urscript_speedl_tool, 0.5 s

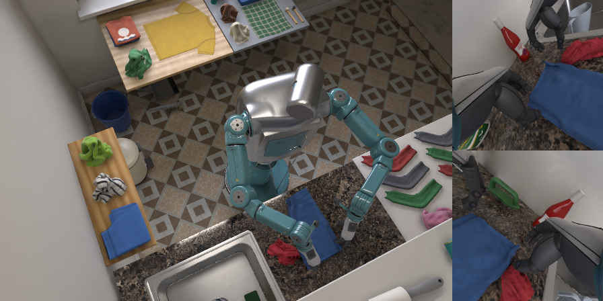R 401 1524 169, 6 99 10, 47 6 -88, 49, tips 15 15 124, 21 79 125, 4 79 125. L 540 1518 268, -9 99 7, 10 -6 99, 48, tips 15 -15 124, 21 -79 125, 4 -79 125. Base. Camera 2539, 3 92 40, 100 -3 0

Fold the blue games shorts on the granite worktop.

speedl(in_tool([0.031, 0.038, 0.071, -0.02, 0.04, 0.04]), a=5) # right
rq_move(125) # right
set_thumb([0.000, 0.000, 0.000]) # right
set_index([0.000, 0.000, 0.000]) # right
set_middle([0.000, 0.000, 0.000]) # right
speedl(in_tool([-0.039, -0.121, 0.066, 0.03, 0.07, -0.34]), a=5) # left
rq_move(126) # left
set_thumb([0.000, 0.000, 0.000]) # left
set_index([0.000, 0.000, 0.000]) # left
set_middle([0.000, 0.000, 0.000]) # left
set_base([0.000, 0.000, 0.000])
